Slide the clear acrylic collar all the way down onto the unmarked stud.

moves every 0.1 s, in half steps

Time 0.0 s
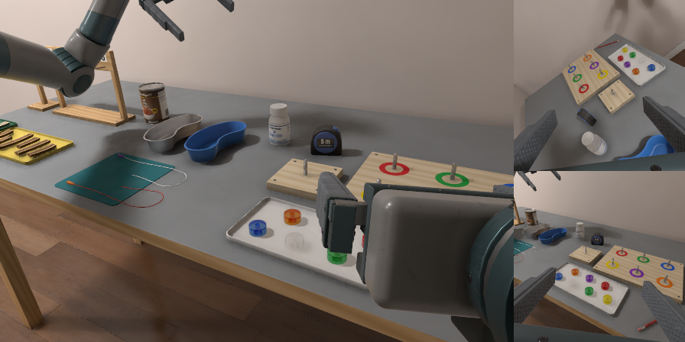C528 R531548319506536593599509491128e456568240 L474530476564554446424532443128e376559503

R497498499 L497498499
R497500502498502501500
R495504508498504501495
R492510521494508501500
R487518538489512504494 L498498497
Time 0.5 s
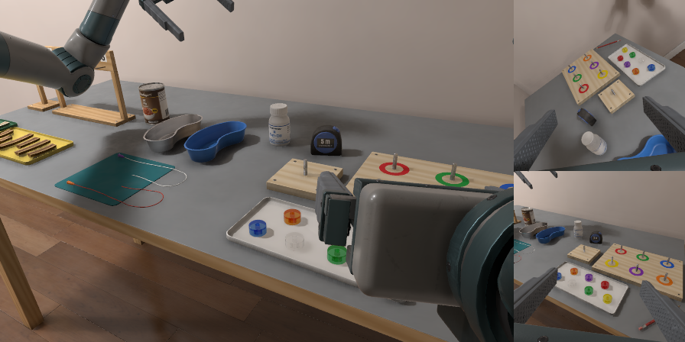C528 R530549321508538592599510488116e456568240 L474530476564554446424532443128e376558503

R483526557483520507500
R479534571478526511494
R475540583474530511500
R473542588472530512494e511510531
R472544591472532512500
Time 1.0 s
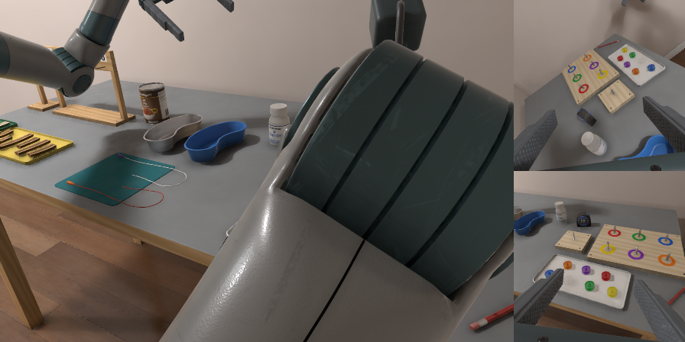C528 R526557337521554581594514467105e456570242 L474530476564554446424532443128e376558503

R472544591472532512493
R470544590472532512500
R470544590472532512494
R470548587472534512500
R471552585472534512494
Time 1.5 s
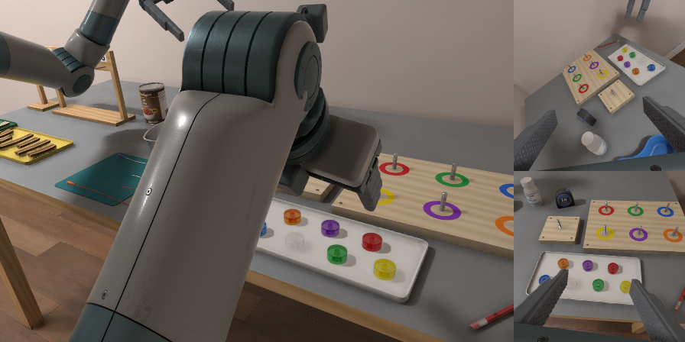C528 R521567356532571562582512444086e462570255 L474530476564554446424532443128e376558503

R471556580470534513500
R471560577470532513494
R471566573470532513500
R473570567472532512496e522492601
R474570557474530511500e523480582
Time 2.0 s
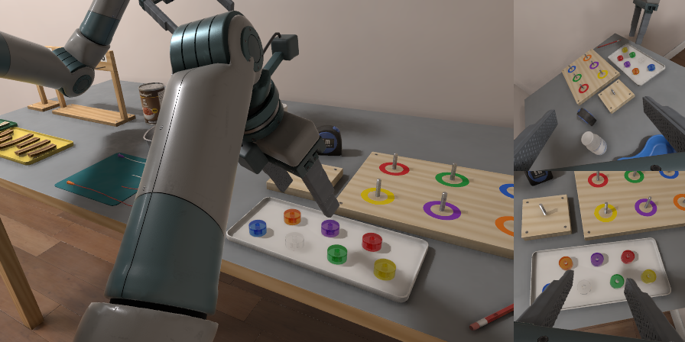C528 R515581372536585538565506425076e468570277 L474531476564554446424532443128e376558503

R479562547477526509500e526468564
R483550534483520507500e522466545
R489534521489514504500e517472529
R493520511493508504500e511480519
R496510505497504502500e506490510
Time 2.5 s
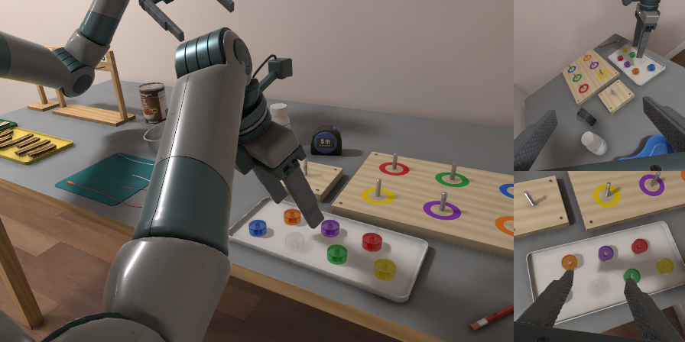C528 R513590378536590524556500417076e472564286 L474530476564554446424532443128e376558503

hold
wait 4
R498496497
R497496495
hold
hold
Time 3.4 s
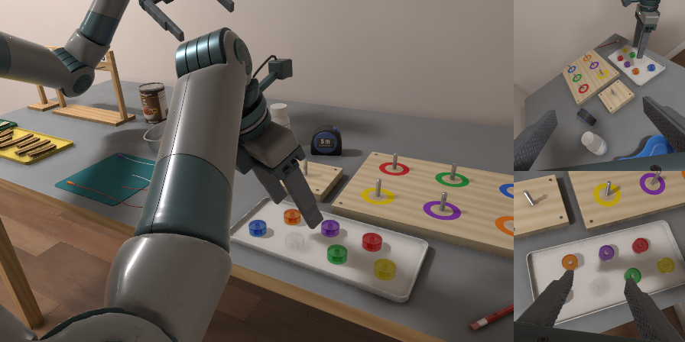C528 R513590378536590524555500417076e473564286 L474530476564554446424532443128e376558503

hold
R497498499500500500492
R496504498e502496496
R496514498500500500476e502496492
R496530493e496504486
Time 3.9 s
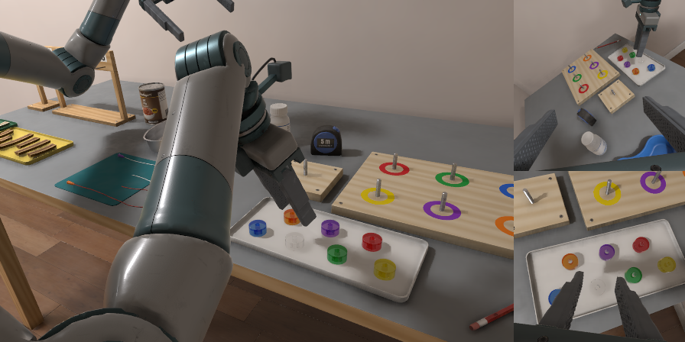C528 R512591378536590524555500417048e473563285 L474531476564554446424532443128e376558503

R493544492
R494552494
R495552496
R498542497
R496532498500500500497
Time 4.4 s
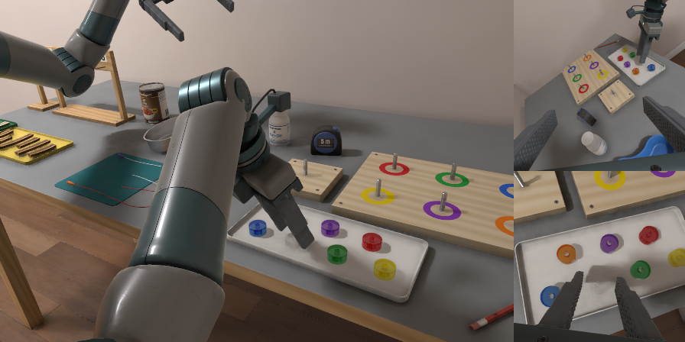C528 R512601378536590524555500417048e470567283 L474530476564554446424532443128e376558503

R499518498
R499510498
hold
hold
hold
R496498498502500499460
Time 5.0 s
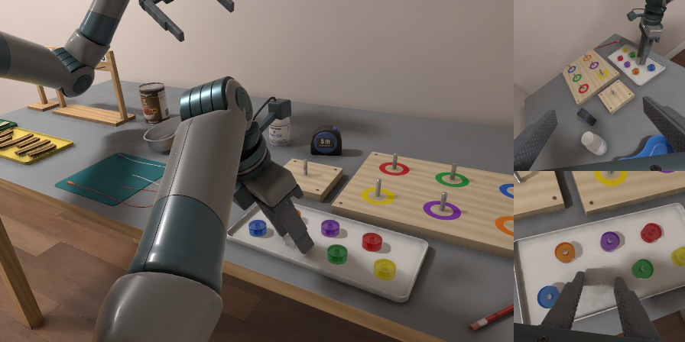C528 R512603378536590523555500417045e470568283 L474531476564554446424532443128e376558503

R496498498502500499460
R499498498500500500469
R499498498500500500500
hold
hold
R499490498
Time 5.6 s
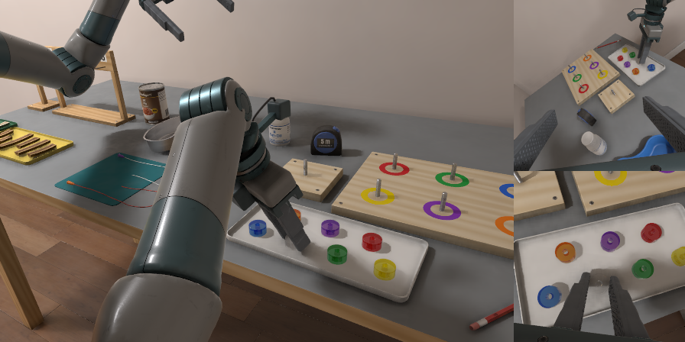C528 R512603378536590524555500417029e470569282 L474531476564554446424532443128e376558503

R499478498500498500500
R498458501500496500500
R499438505500494500500
R501420525500492500500
R504412549500490500500
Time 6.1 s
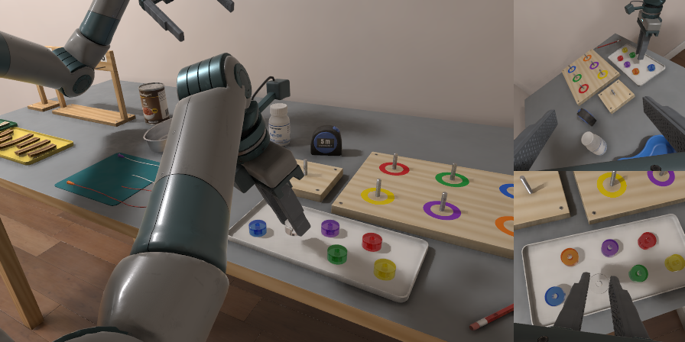C528 R512595379536590525558500418029e472564284 L474530476564554446424532443128e376558503

R507430582500490500500
R510454608500488500500
R512478626500488500500
R513490632502488499500
R512498630502488499500
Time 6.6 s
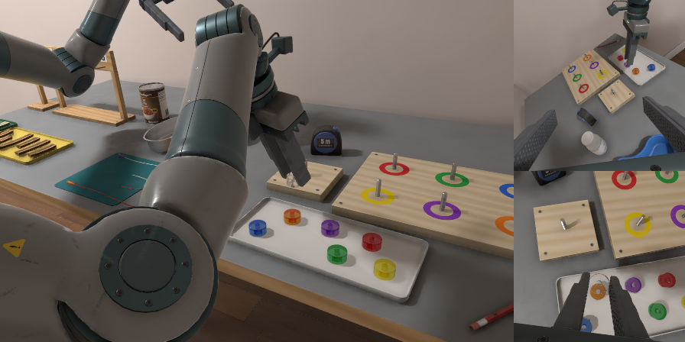C528 R514586401533591527564500423029e476554304 L474531476564554446424532443128e376558503

R512502626503488498500
R511506609502490496500
R509508590502492496500
R505508564501494497500
R504506542502496499500
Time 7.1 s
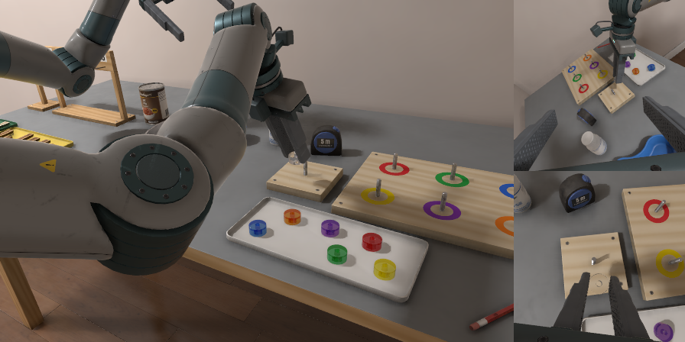C528 R516587422531590529569500428029e473549323 L474531476564554446424532443128e376558503

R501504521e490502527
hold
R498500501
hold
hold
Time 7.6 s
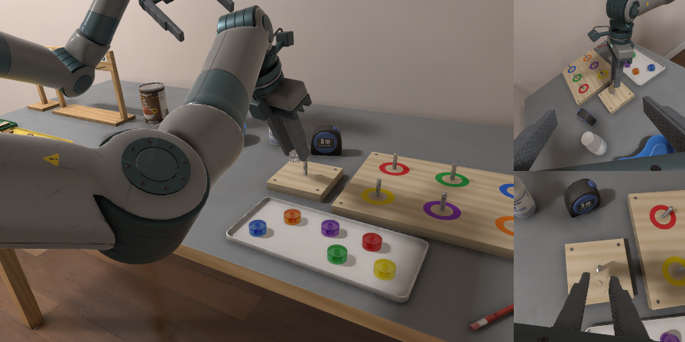C528 R517588425531590530570500428029e472549326 L474530476564554446424532443128e376558503

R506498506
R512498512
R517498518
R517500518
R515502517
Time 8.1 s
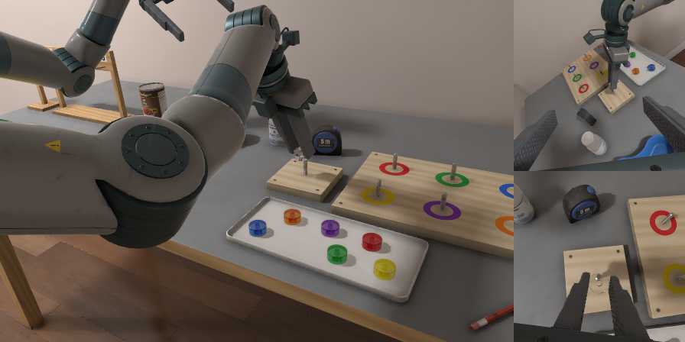C528 R520589429531590530570500429029e472547329 L474531476564554446424532443128e376558503

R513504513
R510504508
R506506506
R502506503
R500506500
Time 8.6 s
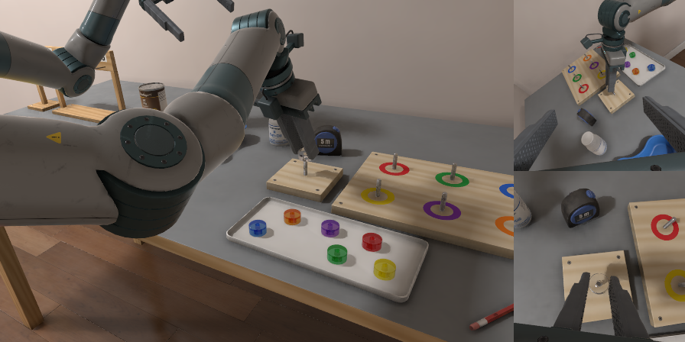C528 R522590431531590530570500428029e471546332 L474531476564554446424532443128e376558503

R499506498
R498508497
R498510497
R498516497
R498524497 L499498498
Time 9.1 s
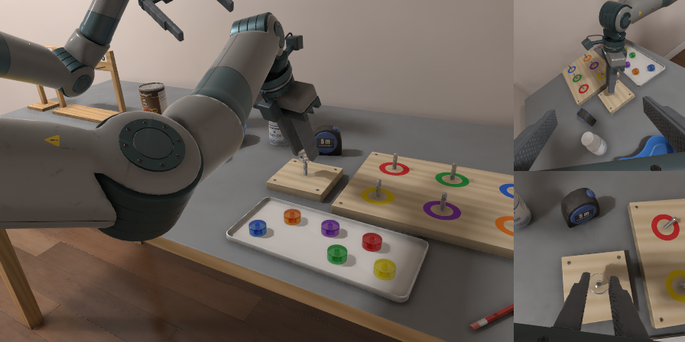C528 R522591431532590531570500428029e471547332 L473530476564554446424532443128e376558503

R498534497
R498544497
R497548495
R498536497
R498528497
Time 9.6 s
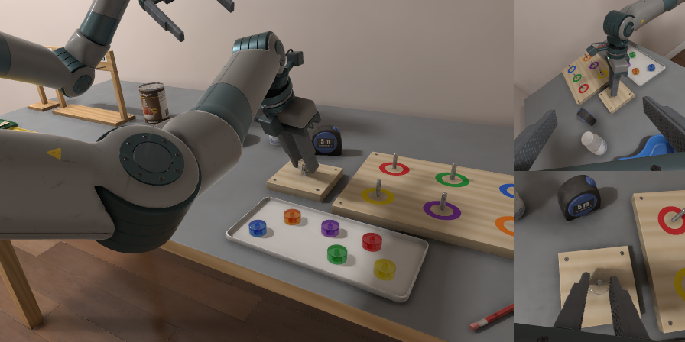C528 R522599431531590531570500429029e469550331 L474531476564554446424532443128e376558503

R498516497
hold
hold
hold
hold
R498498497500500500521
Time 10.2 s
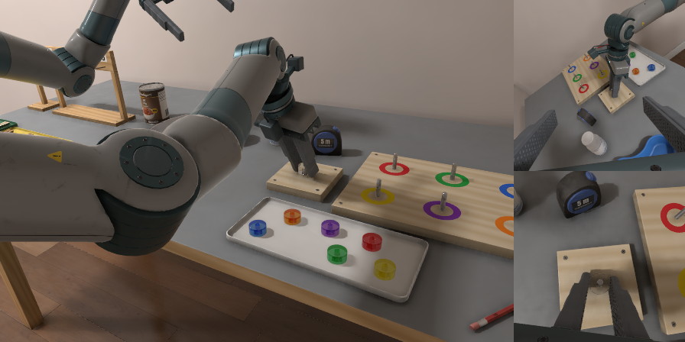C528 R522600431531590530570500428029e469551331 L474530476564554446424532443128e376558503

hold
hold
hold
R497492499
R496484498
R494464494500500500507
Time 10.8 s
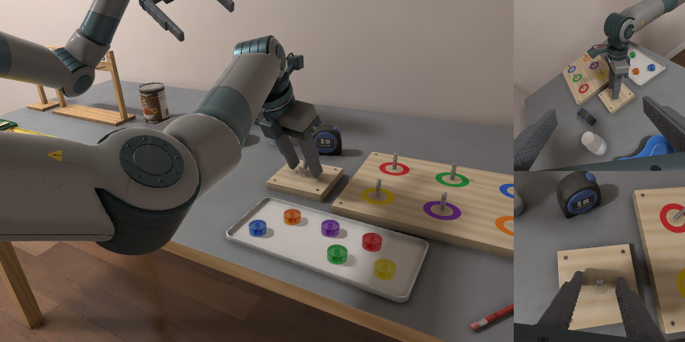C528 R521599430531590530570500429052e469551331 L474530476564554446424532443128e376558503

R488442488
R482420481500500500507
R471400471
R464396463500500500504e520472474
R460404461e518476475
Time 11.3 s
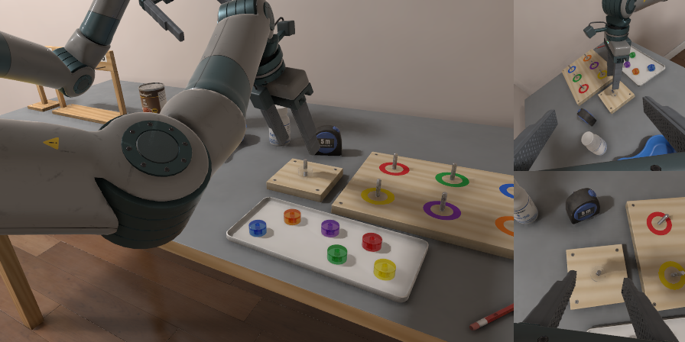C528 R517582426531590531570500428068e473546327 L474530476564554445424532443128e376558503

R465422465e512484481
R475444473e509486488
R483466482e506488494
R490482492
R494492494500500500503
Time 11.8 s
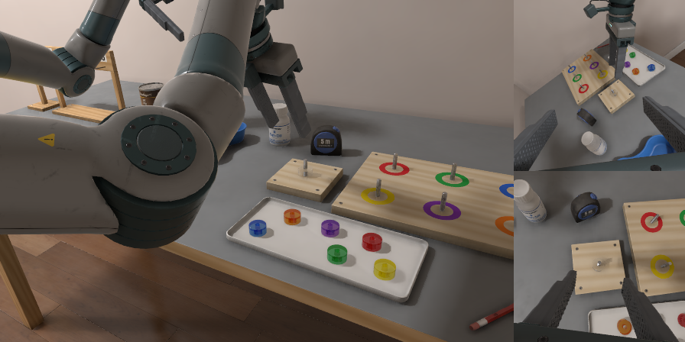C528 R513573422531590530570500429068e475543324 L474530476564554446424532443128e376558503

hold
hold
hold
hold
hold
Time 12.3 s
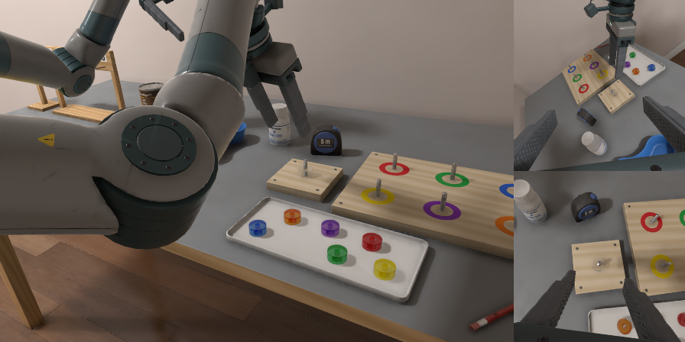C528 R513573422531590531570500429071e475543323 L474530476564554446424532443128e376558503

hold
hold
hold
hold
hold
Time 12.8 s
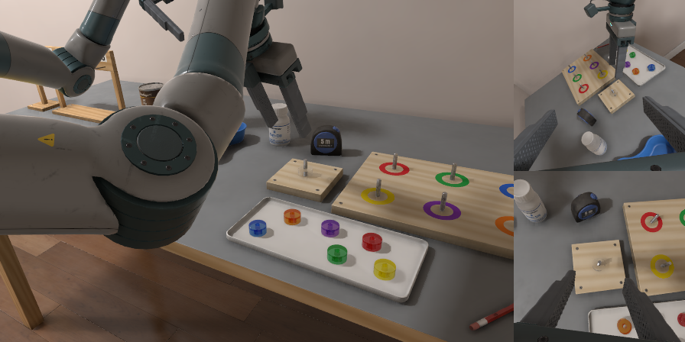C528 R513573422531590531570500429071e475543323 L474530476564554446424532443128e376558503

done
